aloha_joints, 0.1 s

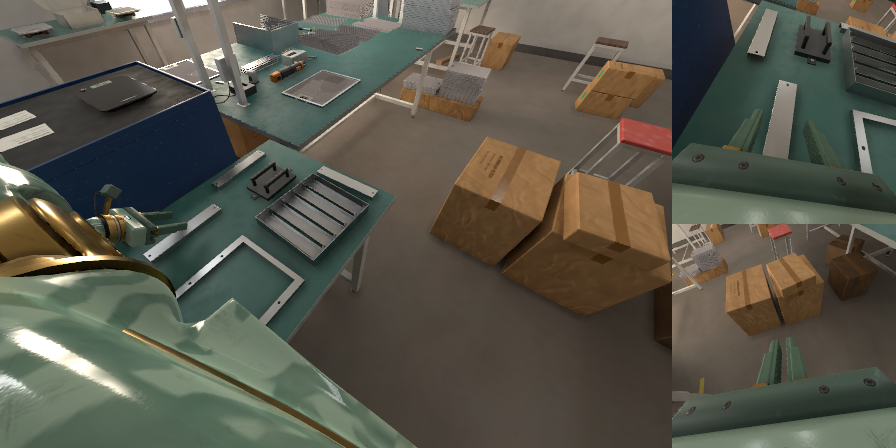R joints 41 68 -41 131 48 -87 -87, 527 -336 228, 80 -13 -58, -16 -99 0, 9. L joints 5 103 -89 92 -79 -67 32, 230 637 62, 80 1 -60, 1 -100 0, 56. Torso joints 295. Base. Head 35 52. Camera 145 43 574, 50 35 -79, 57 -82 0
[0.090, 1.794, -1.559, 1.602, -1.371, -1.162, 0.551, 0.51, 0.722, 1.181, -0.711, 2.291, 0.840, -1.516, -1.524, 0.08, 0.295, 0.000, 0.000, 0.000, 0.610, 0.907]

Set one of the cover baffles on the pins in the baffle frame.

[0.090, 1.746, -1.552, 1.556, -1.378, -1.154, 0.548, 0.51, 0.723, 1.180, -0.712, 2.291, 0.841, -1.518, -1.524, 0.09, 0.295, 0.000, 0.000, 0.000, 0.610, 0.907]
